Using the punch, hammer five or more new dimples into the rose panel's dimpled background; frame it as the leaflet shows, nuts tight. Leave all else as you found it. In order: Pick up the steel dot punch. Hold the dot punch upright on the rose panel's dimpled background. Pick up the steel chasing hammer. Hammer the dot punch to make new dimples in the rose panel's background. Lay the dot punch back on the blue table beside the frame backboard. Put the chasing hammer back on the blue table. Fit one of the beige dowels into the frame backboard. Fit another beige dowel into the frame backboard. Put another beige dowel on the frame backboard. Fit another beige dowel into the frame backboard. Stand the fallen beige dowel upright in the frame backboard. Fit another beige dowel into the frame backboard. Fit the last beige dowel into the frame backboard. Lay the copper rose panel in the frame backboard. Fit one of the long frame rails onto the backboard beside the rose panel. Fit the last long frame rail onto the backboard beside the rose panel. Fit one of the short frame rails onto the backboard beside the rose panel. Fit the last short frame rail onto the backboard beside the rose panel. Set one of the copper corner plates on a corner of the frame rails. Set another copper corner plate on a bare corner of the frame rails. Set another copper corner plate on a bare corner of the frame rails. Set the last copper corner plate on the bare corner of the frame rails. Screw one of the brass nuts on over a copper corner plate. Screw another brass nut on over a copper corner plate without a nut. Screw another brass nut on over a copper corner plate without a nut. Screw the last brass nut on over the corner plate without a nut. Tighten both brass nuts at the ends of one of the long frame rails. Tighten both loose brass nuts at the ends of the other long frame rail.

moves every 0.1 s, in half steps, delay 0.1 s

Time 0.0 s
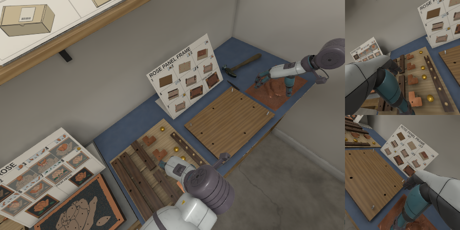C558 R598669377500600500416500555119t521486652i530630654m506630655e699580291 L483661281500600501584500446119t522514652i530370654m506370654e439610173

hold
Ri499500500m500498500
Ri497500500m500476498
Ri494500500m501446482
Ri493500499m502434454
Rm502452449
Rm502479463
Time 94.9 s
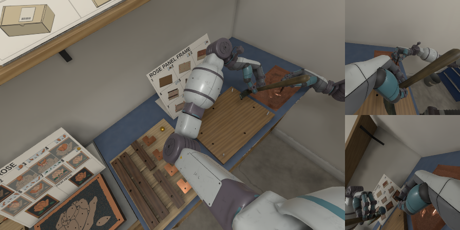C558 R620674390402501482482504598004t521546653i529570655m506570654e714675264 L576653371534560428425472441017t521461653i529425655m506423654e486651302

L538476524454456504500
L538476524454456504500
L538478524454456504500
L537480523452456505500
L537478523452454505500
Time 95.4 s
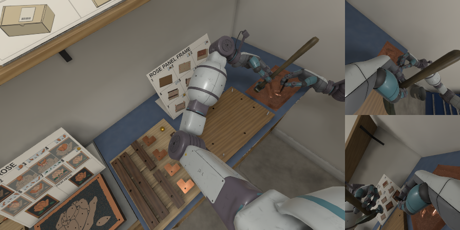C558 R620674390402501483483504598004t521546653i529570655m506570654e714675264 L587646378563528428453440435017t521461652i529425655m506423654e490653304

L538476522454454504500e502502499
L539478519454456504500
L539478519452456505500
L540478518452456505500
L543476518452456505500
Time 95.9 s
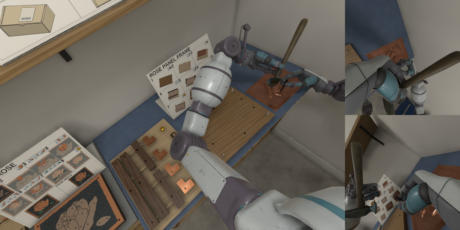C558 R620674390402501482483504598004t521546653i529570655m506570654e714675264 L599639385588504453480413455017t520461652i529425655m506422654e491654304

L543478518451456504500
L542478517451454504500
L541478515451454504500t507467487i500523491
L538478514454458504500
L524486509472476503500
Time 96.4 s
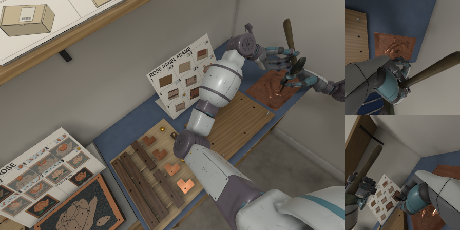C558 R620674390402501482483504598004t521546653i529570655m506570654e713675264 L611633392600495494494400492017t521461652i530425655m506422654e495654306

L508494504488492501500
hold
R500500500
hold
hold
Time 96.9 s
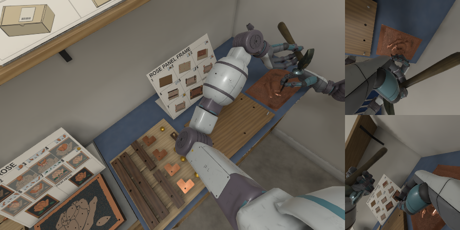C558 R620674390402501482483504598004t521546653i529570655m506570654e713675264 L613632393600495502495400501017t521461652i531425655m506422654e496653307

R477512489503500500500 L484508509497500500500
R456524480506500501500e476518488 L466518518496500501500
R447530475506500501500 L457522522496500501500
R451528477504500499500 L459516522496500501500
R463528483503500500500 L478510514
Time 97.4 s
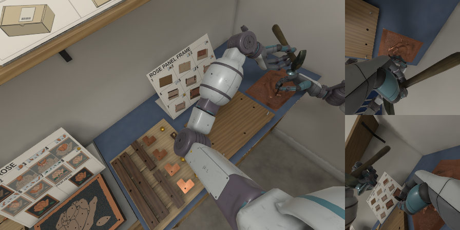C558 R612679386402501482482501598004t521546653i529570655m506570654e708680261 L606636397600496502496400503017t521461652i531425655m506422654e494653306

R477522489503500500500
R491514494
hold
L499498498499500498500
hold
